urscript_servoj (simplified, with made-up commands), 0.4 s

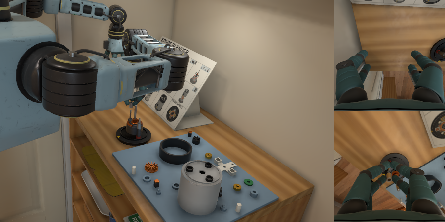R joints 86 5 -88 71 -95 90 -58, 496 35 122, 0 -1 -100, 56 -83 0, 0, tips 18 -4 131, 19 9 130, -19 13 131, -19 -13 131. L joints 105 34 -112 68 -73 82 -77, 584 235 160, 0 -1 -100, -31 -95 1, 91, tips 18 53 131, 19 -54 131, -19 -53 131, -19 53 131. Torso joints 757. Base. Camera -208 -672 577, 71 55 -44, 65 -75 10
right: servoj([1.4966, 0.0845, -1.5375, 1.2424, -1.6517, 1.5785, -1.0118])
right: rq_move(255)
right: set_thumb([0.018, -0.004, 0.131])
right: set_index([0.019, 0.009, 0.130])
right: set_middle([-0.019, 0.013, 0.131])
right: set_ring([-0.019, -0.013, 0.131])
left: servoj([1.8284, 0.5862, -1.9591, 1.1861, -1.2752, 1.4293, -1.3480])
left: rq_move(48)
left: set_thumb([0.018, 0.053, 0.131])
left: set_index([0.019, -0.054, 0.131])
left: set_middle([-0.019, -0.053, 0.131])
left: set_ring([-0.019, 0.053, 0.131])
set_torso([0.757])
set_base([0.000, 0.000, 0.0000])

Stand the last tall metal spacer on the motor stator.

right: servoj([1.4689, 0.0818, -1.5600, 1.2362, -1.6738, 1.5481, -1.0128])
right: set_thumb([0.018, -0.003, 0.130])
right: set_index([0.019, 0.006, 0.129])
right: set_middle([-0.019, 0.008, 0.130])
right: set_ring([-0.019, -0.009, 0.130])
left: rq_move(47)
left: set_middle([-0.019, -0.053, 0.132])
left: set_ring([-0.019, 0.053, 0.132])
set_base([0.000, 0.000, 0.0002])
